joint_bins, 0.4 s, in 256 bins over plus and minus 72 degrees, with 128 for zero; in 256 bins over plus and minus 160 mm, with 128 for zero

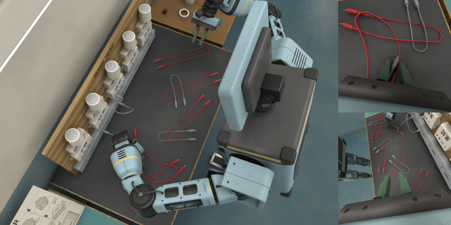R joints 53 66 -11 115 111 -94 -45, 400 -309 280, 4 62 -78, 100 -7 0, 24. L joints 97 36 -104 83 92 -95 -161, 440 278 24, -43 23 -87, 47 88 0, 24. Torso joints 459. Base. Camera 219 489 1446, 13 -34 -93, -92 -39 1

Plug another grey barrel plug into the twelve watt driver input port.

129 128 127 128 128 128 128 56 126 128 128 126 127 129 127 56 128 128 128 128
